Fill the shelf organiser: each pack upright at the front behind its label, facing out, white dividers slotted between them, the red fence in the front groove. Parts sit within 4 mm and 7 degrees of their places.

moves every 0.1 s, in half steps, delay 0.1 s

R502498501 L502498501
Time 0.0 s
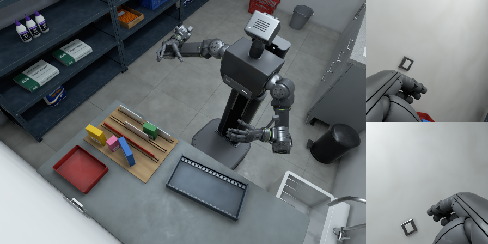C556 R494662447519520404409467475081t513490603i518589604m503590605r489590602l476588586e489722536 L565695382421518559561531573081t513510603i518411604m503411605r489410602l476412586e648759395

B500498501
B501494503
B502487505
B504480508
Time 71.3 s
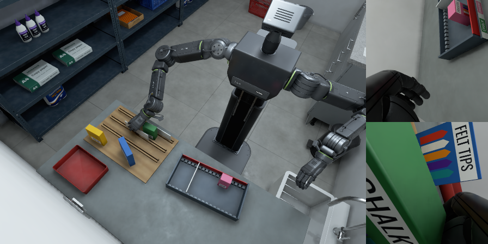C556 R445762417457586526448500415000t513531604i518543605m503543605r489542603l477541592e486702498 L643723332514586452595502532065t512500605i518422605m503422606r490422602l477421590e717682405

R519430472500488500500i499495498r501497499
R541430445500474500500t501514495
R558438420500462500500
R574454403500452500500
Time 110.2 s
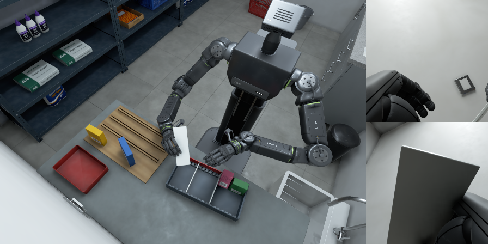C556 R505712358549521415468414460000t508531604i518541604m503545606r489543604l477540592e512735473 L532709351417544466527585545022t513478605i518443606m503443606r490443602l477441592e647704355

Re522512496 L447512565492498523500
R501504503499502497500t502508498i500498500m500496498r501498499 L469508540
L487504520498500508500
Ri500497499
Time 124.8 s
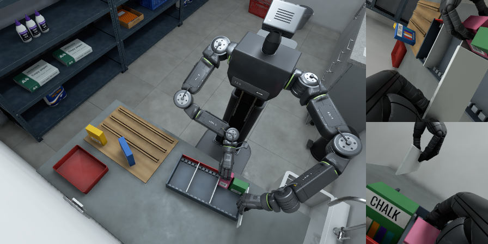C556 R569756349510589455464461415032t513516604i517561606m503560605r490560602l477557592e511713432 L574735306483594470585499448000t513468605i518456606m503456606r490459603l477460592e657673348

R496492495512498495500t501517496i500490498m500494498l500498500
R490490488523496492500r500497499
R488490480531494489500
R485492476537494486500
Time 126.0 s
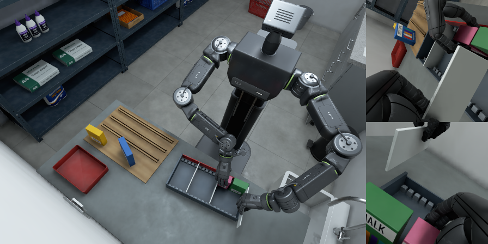C556 R566756344526596490464500407031t513517604i518560605m503560605r489559602l477556592e510703425 L574735306483594470585499448000t513468605i518456606m503456606r490459603l477460592e657673348

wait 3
Rt500509498i500495499m500497499r500499500
Rt501500500i500499500m500499500r500499500
Rt500499500i500501500m500501500r500501500l500501500
Rt500499500i500502500m500502500r500502500l500502500
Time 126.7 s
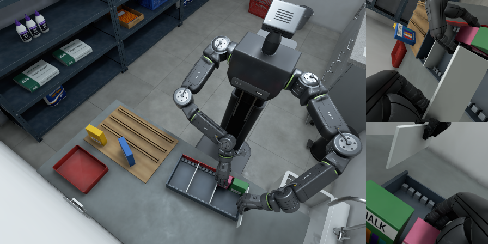C556 R566757344526596490465500407033t513515605i518560606m503560605r489559602l477556592e510703425 L574735306483594470585499448000t513468605i518456606m503456606r490459603l477460592e657673348

Rt500499500i500503500m500503500r500503500l500503500
Rt500498500i500503500m500503500r500503500l500504500
Rt500493500i500508500m500508500r500509500l501510500
Rt499495500i500506500l500512500
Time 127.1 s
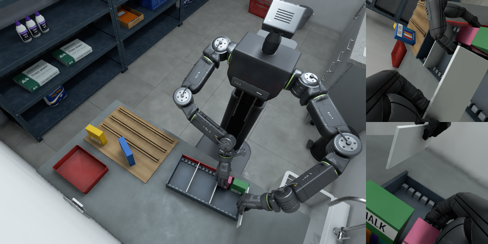C556 R566757344526596490465500407038t513513605i518564606m503563605r489562602l477559592e510703425 L574735306483594470585499448000t513468605i518456606m503456606r490459603l477460592e657673348

Rl500510500
Rl500506500
Rm501500500
Rl500501500
R500492504
R500482504
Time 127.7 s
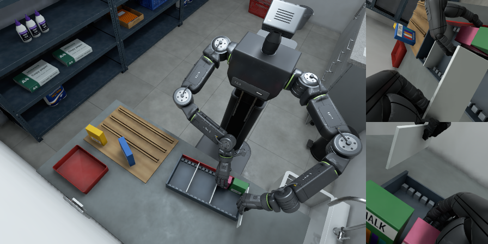C556 R566757344526596490464500407048t512509605i518569606m503570605r489570602l477572592e510703425 L574735306483594470585499448000t513468605i518456606m503456606r490459603l477460592e657673348

R498462504
R498444504 Lt500487495m500499500
R491426513e477460497 L496496512
R481416528e461454509 L488494527500502500500
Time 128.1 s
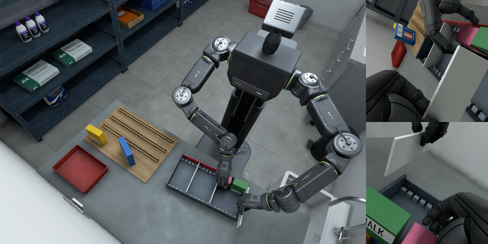C556 R566752344526596490464500407048t512509605i518569606m504569605r489570602l477572592e509701425 L574735306483594470585499448000t513468605i518456606m503456606r490459603l477460592e657673348

R464422547e447456526 L477492551501504503500t499488495m500504498r500502499e500486500
R452442561 L468490573501506503500e503482499
R450468564 L462492584503508504500
R457490556 L461500586503508504500m500502499
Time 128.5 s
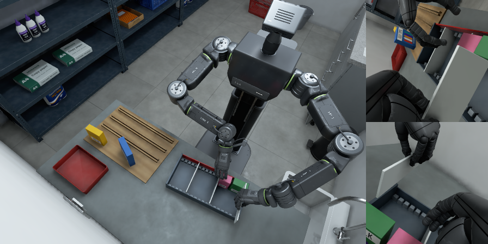C556 R561740350526596490464500407048t512509605i518569606m504569605r489570602l477572592e502695428 L571735312482594471585500447000t513468604i518456606m503456605r489459603l477460592e658671348

R469502540 L465510579503506504500
R483506523 L472514565501504503500
L480510546501504503500
hold
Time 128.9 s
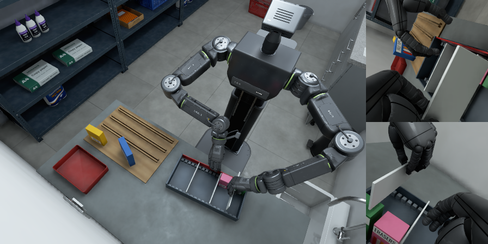C556 R555739357526596490464500407048t512509605i518569606m504569605r489570602l477572592e496694435 L565736325479594472583502444000t513468604i518456606m503457605r489459602l477460592e657670348

hold
hold
hold
R501498503 L503508504502500501500
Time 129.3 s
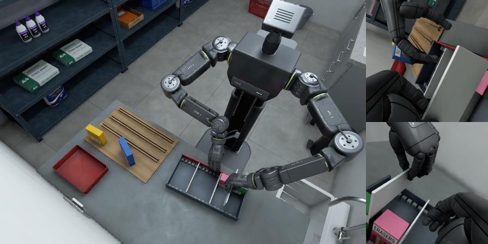C556 R555739357526596490464500407048t512509605i518569606m504569605r489570602l477572592e496694435 L564737328478594473582503443000t513468604i518456606m503457605r489459602l477460592e657670348

L504516502
L505522503
L504520502
L504516502
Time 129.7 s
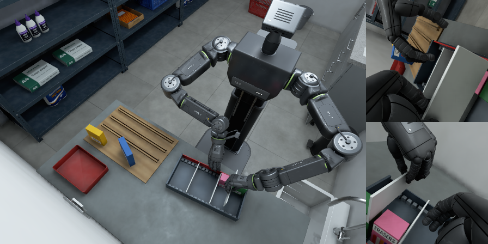C556 R555739357526596490464500407048t512509605i518569606m504569605r489570602l477572592e496694435 L564739328478594474582503443000t513468604i518456606m503457605r489459602l477460592e657671348

L502514501
L502518501
L501526503
L500544504
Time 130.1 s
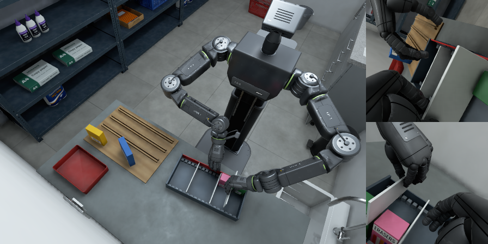C556 R555739357526596490464500407048t512509605i518569606m504569605r489570602l477572592e496694435 L564742328478594474582504443000t513468604i518456606m503457605r489459602l477460592e657673348

L500558504
L500564504
L501556503
L500546500
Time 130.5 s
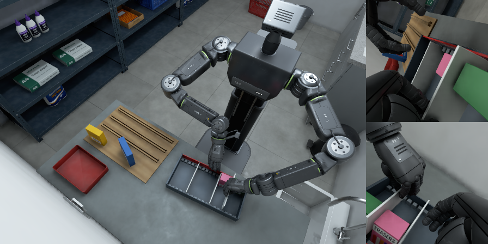C556 R555739357526596490464500407048t512509605i518569606m504569605r489570602l477572592e496694435 L564751328478594474582504443000t513468604i518456606m503457605r489459602l477460592e655678348

L500538500
L500532500
L499528502
L499524502
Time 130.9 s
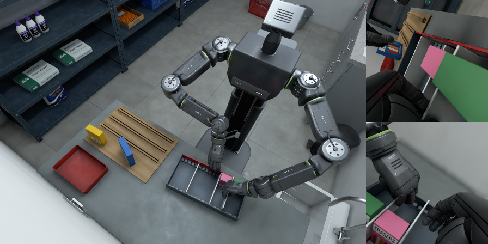C556 R555739357526596490464500407048t512509605i518569606m504569605r489570602l477572592e496694435 L564758327478594474582503443000t513468604i518456606m503457605r489459602l477460592e653683348

L501522503
L501522503
L501520503
hold
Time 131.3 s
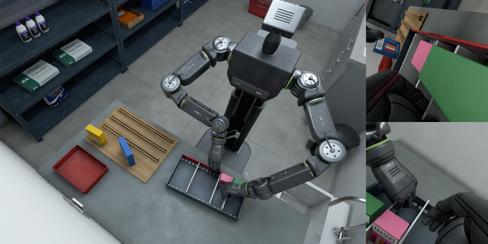C556 R555739357526596490464500407048t512509605i518569606m504569605r489570602l477572592e496694435 L564763327478594474582503443000t513468604i518456606m503457605r489459602l477460592e652686349

L500506504
hold
Lm501501500r501503499
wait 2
Lt500494498i500505498m500501499r500501499
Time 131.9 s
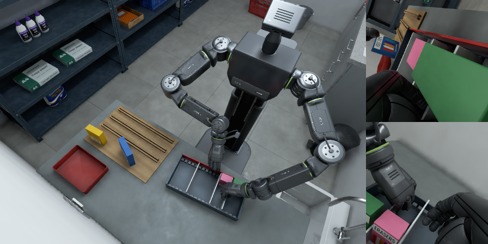C556 R555739357526596490464500407048t512509605i518569606m504569605r489570602l477572592e496694435 L564763327478594473582503443000t513468604i517456606m504456605r490459603l477460592e652687349

Lt500499500i500499500m499500500r499500500
Lt500501500m500499500r500499500l500499500
Lt500501500i500498500m500498500r500498500l500498500
Lt500502500i500498500m500497500r500497500l500497500
Lt500503500i500497500m500497500r500496500l500496500
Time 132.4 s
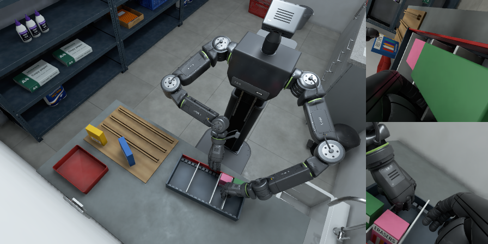C556 R555739357526596490464500407048t512509605i518569606m504569605r489570602l477572592e496694435 L564764327478594473582503443003t513470605i518454606m503456605r489458603l477459592e652687349

Lt500505500i500494500m500493500r500491500l500492500
Lt500503500r500491500l500491500
Lt500501500m500496500r500494500l500494500
Ll500494500
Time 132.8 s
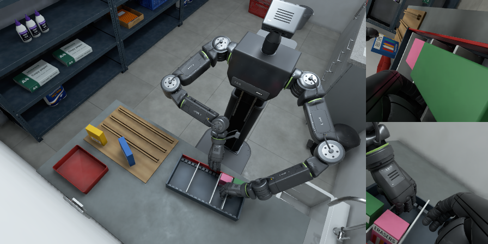C556 R555739357526596490464500407048t512509605i518569606m504569605r489570602l477572592e496694435 L564764327478594474582503443012t512474605i518449606m503450605r489450602l477452592e652687349

hold
hold
R493490505t500502500i500499500m500499500r501499500l500499500 L501490503
R480476508498504499500t501508500i500497500m500498500 L501474503
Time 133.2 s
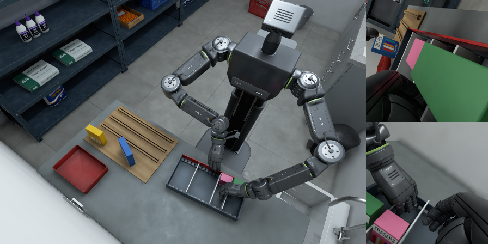C556 R555739357526596490464500407048t512509605i518569606m504569605r489570602l477572592e496694435 L564764327478594474582503443013t513474605i518448606m503448605r489448602l477446592e652687349

R456462511497508496500t500503500i500499500m500499500l500499500 L501450503
R426458515497512494500t500500499 L504424502
R400460522496516491500t500497500e448470568 L513400498500496500500
R378466526495518488500t500498500 L528382494500492500500
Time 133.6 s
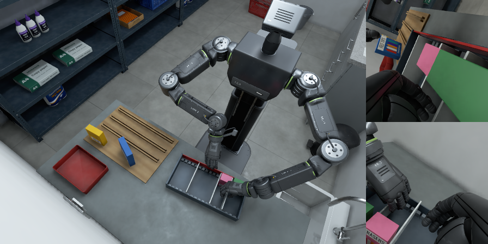C556 R550735358527596488461500408043t513512605i518568606m504568605r490569602l477571592e492692439 L565758327477594473582503443013t513474605i518448606m503448605r489448602l477446592e653683348

R369472530495520488500 L550378486500486500500i500501499
R362478529493520487500 L572384479500482500500
R362484529493522487500 L594398473500478500500
R362488529492522489500 L608412467502474501500
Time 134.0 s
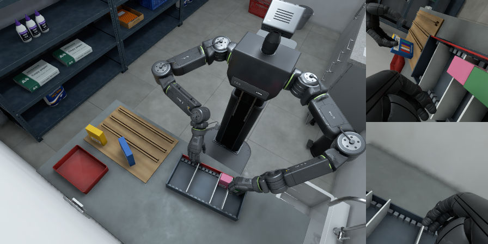C556 R529730362532593482452500412045t513510604i518568606m504568605r490569602l477570592e484688454 L571739325479594472585503448013t513474605i518449605m503448605r489448602l477446592e663671349

R362492529492522489500e477480581 L620428462503470499500
R362492529492522489500e482482576 L628442459503468499500
R360494530492522489500e487482572 L633456459501466498500
R360498530492522489500e491488563 L635468459500466500500
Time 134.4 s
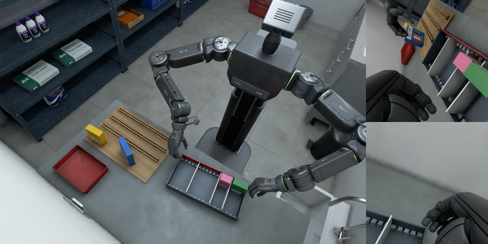C556 R504728367536589473440500420045t513510604i518568606m504568605r490569602l477570592e479685472 L592725318484594469593504464013t513474605i518449605m503448605r489448602l477446592e684666359

R360500530491522491500 L633478458500466500500
R361502528490522490500 L628488459500468500500
R362506529489524492500 L612498464501470498500
R362508529489524492500 L590506471501476498500
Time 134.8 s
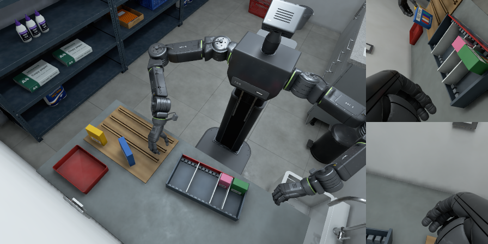C556 R481728371538586465431500427045t513510604i518568606m504568605r490569602l477570592e478684480 L614721311490594467598504482013t513474605i518449605m503448605r489448602l477446592e696668368

R361512531490524493500 L562508481499484497500
R362514529490522493500 L534506491
R367520529490522493500
R377526527490520493500e501510489 L504500502500498500500
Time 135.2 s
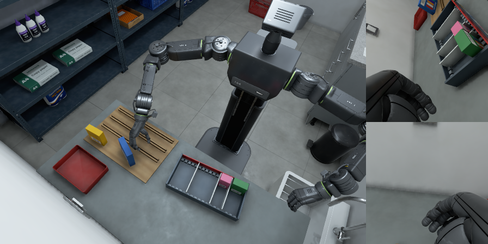C556 R462729375537582456423500436045t513510604i518568606m504568605r490569602l477570592e478684483 L623722308493594466599504491013t513474605i518449605m503448605r489448602l477446592e699670371

R397532522491518495500
R424536516493514496500
R453532511
R476520507
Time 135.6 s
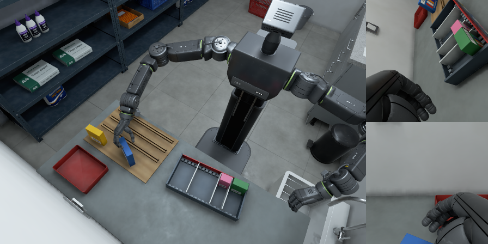C556 R442735378535578448417500444045t513510604i518568606m504568605r490569602l477570592e479687480 L624723308494594466600504492013t513474605i518449605m503448605r489448602l477446592e700670372

hold
hold
hold
hold
hold
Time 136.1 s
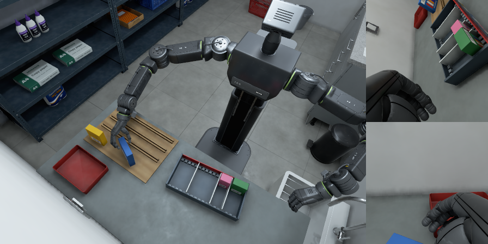C556 R440737379535578447416500445045t513510604i518568606m504568605r490569602l477570592e479688480 L624723308494594466600504491013t513474605i518449605m503448605r489448602l477446592e700670372

L500500500
R504498500
L502500501
hold
hold
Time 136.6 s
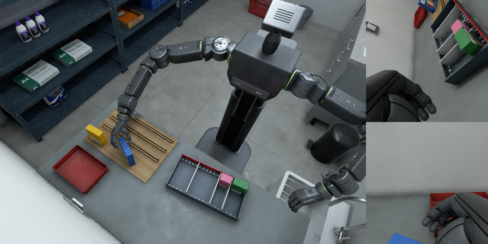C556 R441737378535578448416500445045t513510604i518568606m504568605r490569602l477570592e479688480 L624723307494594466600504491013t513474605i518449605m503448605r489448602l477446592e699670371

hold
R504512502
R504526502
R504542502
R503546504
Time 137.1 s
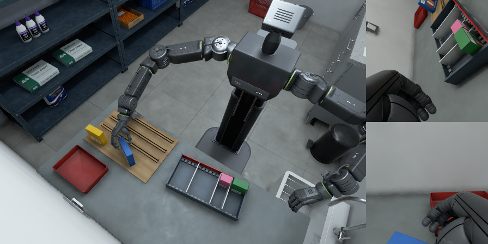C556 R441739378535578448416500445045t513510604i518568606m504568605r490569602l477570592e479688480 L624723307494594466600504491013t513474605i518449605m503448605r489448602l477446592e699670371

R501542503
R501534503
hold
R501508503
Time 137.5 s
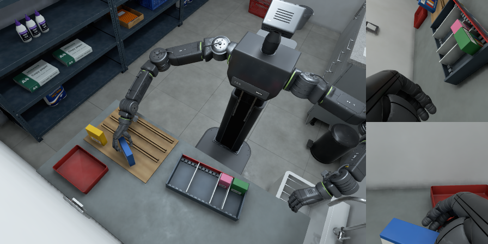C556 R441746378535578448417500445045t513510604i518568606m504568605r490569602l477570592e480692478 L624723307494594466600504491013t513474605i518449605m503448605r489448602l477446592e699670371

hold
Rt500503500i500497500m500497500r500497500l500498500
Rt500505500i500495500m500495500r500495500l500496500
Ri500495500m500495500l500496500
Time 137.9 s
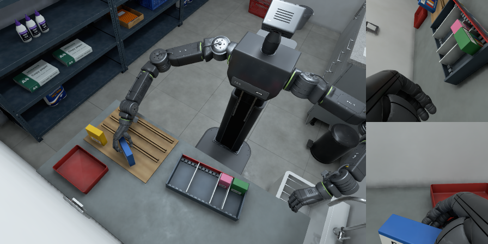C556 R441747378535578447416500445041t513512605i518566606m504566605r490567602l477569592e480692478 L624723307494594466600504491013t513474605i518449605m503448605r489448602l477446592e700670371

Rt500505500i500494500m500495500r500495500l500496500
Rt500504500i500494500m500495500r500495500l500496500
Rt500504500i500494500m500495500r500495500l500496500
Rt500504500i500494500m500495500r500495500l500496500
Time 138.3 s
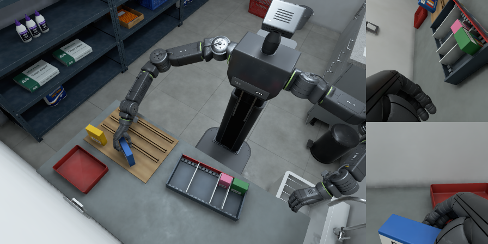C556 R441747378535578448416500445031t513517605i518560606m504561605r490561602l477564592e480692478 L624723307494594466600504491013t513474605i518449605m503448605r489448602l477446592e699670371

Rt500504500m500495500r500495500l500496500
Rt500499500i500499500m500495500r500495500l500495500
Rt500504499i500496499m500499499r500493500l500493500
Rt500511498i500493498m500499499l500493500
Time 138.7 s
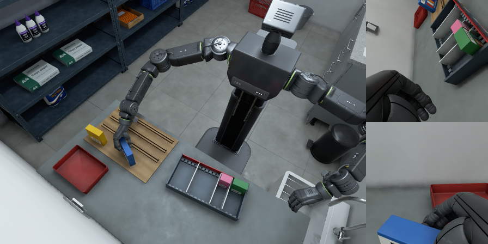C556 R441747378535578447416500445028t513516605i518557606m504556606r490556603l477559592e480692478 L624723307494594466600504491013t513474605i518449605m503448605r489448602l477446592e699670371

Rt501519495i500490497m500498498r500498499
Rt501520495m500497498r500497499
R502496501m500496499
R502492501i499490497r500498499l500498500
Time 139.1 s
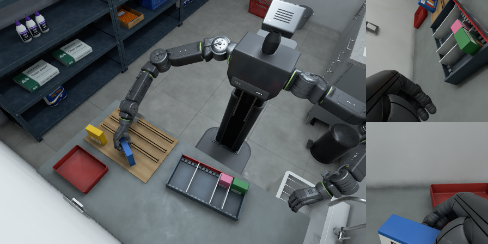C556 R441747378535578448416500445025t513518604i518556605m504556604r490555603l477554592e480692478 L624723307494594466600504491013t513474605i518449605m503448605r489448602l477446592e699670371

R504480502r500497499
R506466501
R519444499498498499500
R534426495498494499500
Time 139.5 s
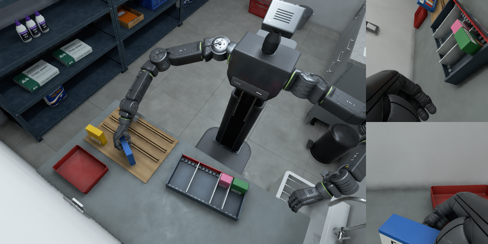C556 R441744378535578448416500445025t513518604i517556605m504556605r489555602l476553592e480691479 L624723307494594466600504491013t513474605i518449605m503448605r489448602l477446592e700670371

R563416488500488500500e491460520
R589416482500484500500e492460519
R613424474500480500500
R628436473500478500500
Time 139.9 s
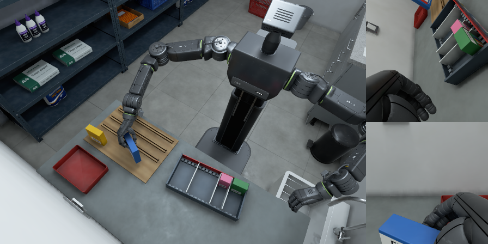C556 R451731376538578450420500440025t513518604i517556605m504556605r489554602l476553592e478685482 L624723307494594466600504491013t513474605i518449605m503448605r489448602l477446592e700670371

R633448471500476500500t499518496l501498499
R638456471500476500500
R639464468498476499500
R641468469498474499500e499498468
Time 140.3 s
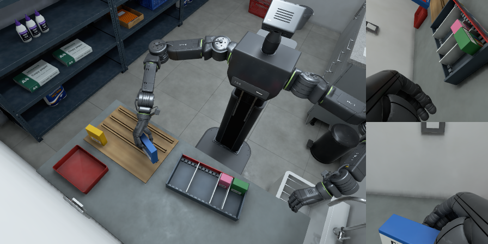C556 R473723371543578455428500431025t513518605i517556605m504556605r489554602l477552592e478683483 L624723307494594466600504491013t513474605i518449605m503448605r489448602l477446592e699670371

R641476469499474497500t499518495m500497499l501500500e500500462
R641478469500474500500e502502449
R639482468500474500500e504506446
R641484469500474500500
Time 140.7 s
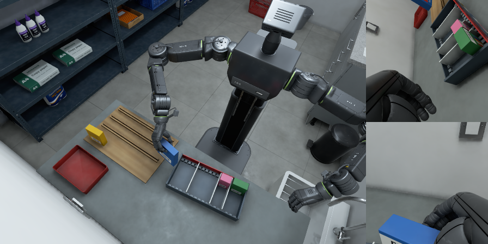C556 R496719365549578461438500421025t513518605i517556605m503556605r489554602l477553592e478683478 L624723307494594466600504491013t513474605i518449605m503448605r489448602l477446592e699670371

R641488469501474498500
R640490470500476500500
R640494470500476500500
R640496470498476499500e524514417
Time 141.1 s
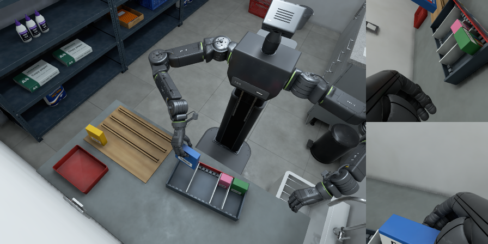C556 R519717360554578469450500413025t513518605i517556605m503556605r489554602l477553592e479685467 L624723307494594466600504491013t513474605i518449605m503448605r489448602l477446592e699670371

R633502471498476499500
R620506475498478499500l499500500
R586520482500484500500
R553530490
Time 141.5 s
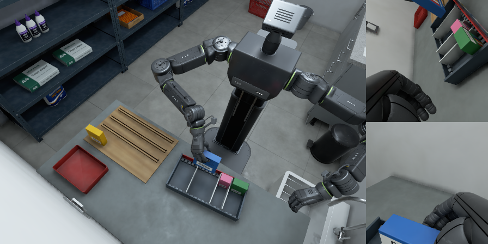C556 R540718355558578476462499408025t513518605i517556605m503556605r489554602l477553592e483687454 L624723307494594466600504491013t513474605i518449605m503448605r489448602l477446592e699670371

R523528499
hold
hold
hold
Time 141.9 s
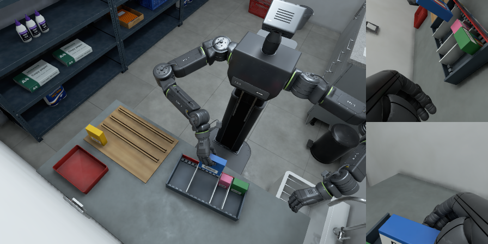C556 R545722354558578477464500407025t513518605i517556605m503556605r489555602l476554592e486691450 L624723307494594466600504491013t513474605i518449605m503448605r489448602l477446592e700670371

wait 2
R499498502 L499498502
R497502501498498499500
R496508498497498496500
R494516499495498493500
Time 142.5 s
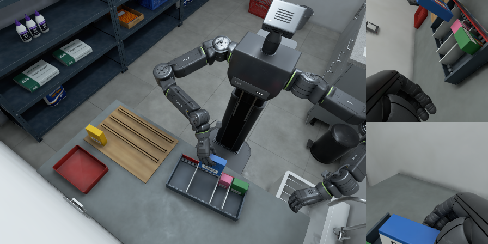C556 R545722354559578477465500407025t513518605i517556605m503556605r489555602l476554592e486691450 L624723307494594466600504491013t513474605i518449605m503448605r489448602l477446592e699670371

R492522502493500492500t499518495i500491498l501498500
R490528506494500490500
R491534509
R492536507498500495500
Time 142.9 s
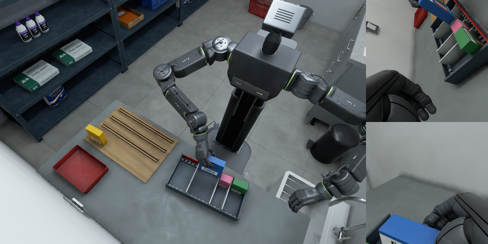C556 R544726354562575475465498406025t513519605i517556606m503556605r489555602l477553592e486694452 L624723307494594466600504491013t513474605i518449605m503448605r489448602l477446592e699670371

R495534504
R496526503
R495514504
R495506504
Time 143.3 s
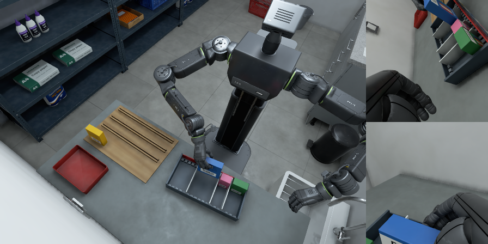C556 R543731354564573475465499406025t513519605i517556606m503556605r489555602l477553592e487697453 L624723307494594466600504491013t513474605i518449605m503448605r489448602l477446592e699670371

R497502505
R498506504
R500512504
R502520501501500503500e504502493
